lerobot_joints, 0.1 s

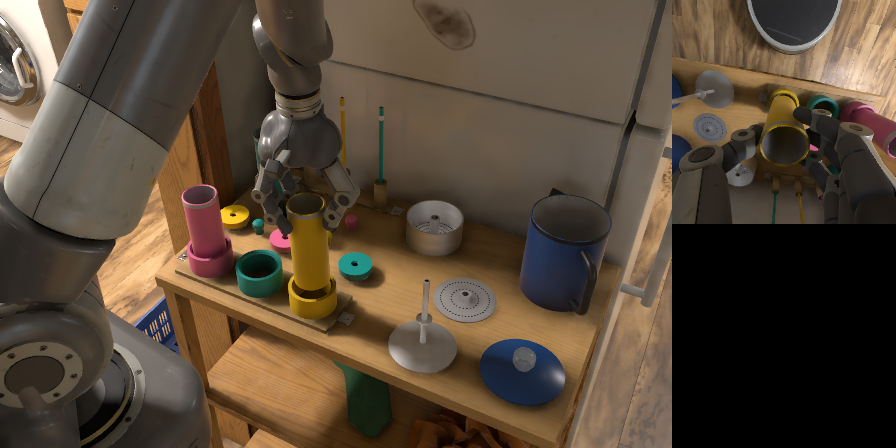R joints 29 32 48 118 -48 52 -78, 516 91 197, 0 0 -100, -25 97 0, 52, tips 0 -38 175, 30 20 178, 0 37 178, -30 20 177. Torso joints 851. Base. Camera -95 -447 823, 61 48 -62, 60 -80 -3
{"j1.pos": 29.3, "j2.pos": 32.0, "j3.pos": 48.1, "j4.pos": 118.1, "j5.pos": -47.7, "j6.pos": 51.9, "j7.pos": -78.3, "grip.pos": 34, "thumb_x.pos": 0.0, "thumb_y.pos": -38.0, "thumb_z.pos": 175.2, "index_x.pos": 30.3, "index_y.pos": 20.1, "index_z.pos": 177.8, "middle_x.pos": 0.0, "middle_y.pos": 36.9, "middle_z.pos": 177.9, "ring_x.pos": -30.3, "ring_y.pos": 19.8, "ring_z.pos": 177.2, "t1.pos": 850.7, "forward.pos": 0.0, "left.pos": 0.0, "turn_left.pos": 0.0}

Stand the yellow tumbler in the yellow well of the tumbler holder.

{"j1.pos": 28.4, "j2.pos": 33.9, "j3.pos": 46.8, "j4.pos": 118.0, "j5.pos": -48.5, "j6.pos": 50.7, "j7.pos": -77.3, "grip.pos": 24, "thumb_x.pos": 0.0, "thumb_y.pos": -9.8, "thumb_z.pos": 166.1, "index_x.pos": 30.3, "index_y.pos": 4.5, "index_z.pos": 172.2, "middle_x.pos": 0.0, "middle_y.pos": 19.9, "middle_z.pos": 173.9, "ring_x.pos": -30.3, "ring_y.pos": 7.6, "ring_z.pos": 172.6, "t1.pos": 850.7, "forward.pos": 0.0, "left.pos": 0.0, "turn_left.pos": 0.0}
